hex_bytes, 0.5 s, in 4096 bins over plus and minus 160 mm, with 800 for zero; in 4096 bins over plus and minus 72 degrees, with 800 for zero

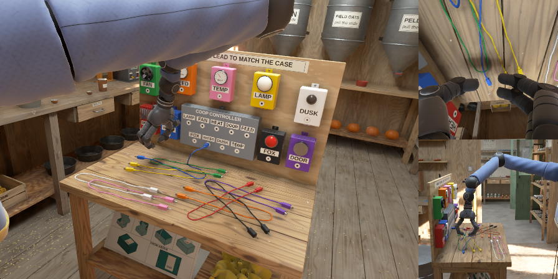R -187 447 1038, -23 96 17, -59 0 -80, 34, tips 0 -29 158, 15 27 160, -15 28 160. Base. Camera 542, 3 37 93, 100 -8 0

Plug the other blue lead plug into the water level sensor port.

6127EDB8A744808570C698008008008008008008008008008007FF7FF
